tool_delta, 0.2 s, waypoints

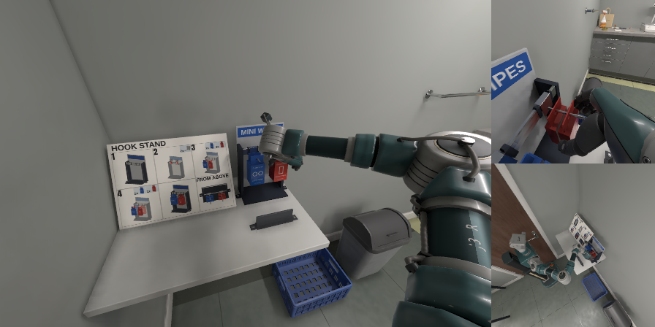R 136 330 574, -17 81 56, 95 -1 30, 69, tips 15 5 124, 21 89 125, 4 89 126, -13 89 122, -28 89 109. Base. Head -24 30. Camera 510, 0 50 86, 100 0 0

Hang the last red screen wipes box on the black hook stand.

R500499474500500500521t500488500i500512500m500513499r500512499l500511496 B500500500 E500501
